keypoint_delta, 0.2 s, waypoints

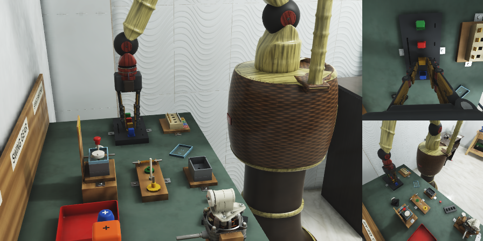R -184 546 1314, 0 100 0, 98 0 20, 30. Camera 605, 0 38 92, 100 0 0

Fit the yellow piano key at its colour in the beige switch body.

R500502500500499499500499499
